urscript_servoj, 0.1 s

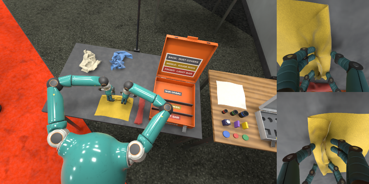R joints 115 58 -69 105 98 -85 -106, 501 -68 33, -1 17 -99, -100 2 1, 40, tips 0 -29 146, 12 28 147, -12 28 147. L joints 135 55 -96 102 -70 66 70, 507 31 32, 1 -18 -98, 100 -1 1, 40, tips 0 29 146, 12 -28 146, -12 -28 147. Torso joints 320. Base. Camera 21 -215 1124, 46 3 -89, 16 -99 5
servoj([2.0019, 1.0166, -1.2029, 1.8316, 1.7116, -1.4797, -1.8537]) # right
rq_move(174) # right
set_thumb([0.000, -0.029, 0.146]) # right
set_index([0.012, 0.028, 0.147]) # right
set_middle([-0.012, 0.028, 0.147]) # right
servoj([2.3614, 0.9570, -1.6831, 1.7766, -1.2246, 1.1548, 1.2227]) # left
rq_move(175) # left
set_thumb([0.000, 0.029, 0.146]) # left
set_index([0.012, -0.028, 0.146]) # left
set_middle([-0.012, -0.028, 0.147]) # left
set_torso([0.320])
set_base([0.000, 0.000, 0.0000])

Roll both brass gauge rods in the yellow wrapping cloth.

servoj([1.9962, 1.0257, -1.2002, 1.8699, 1.7077, -1.4744, -1.8260]) # right
servoj([2.3651, 0.9681, -1.6847, 1.8155, -1.2343, 1.1452, 1.2520]) # left
set_thumb([0.000, 0.029, 0.145]) # left
set_index([0.012, -0.027, 0.146]) # left
set_middle([-0.012, -0.027, 0.146]) # left
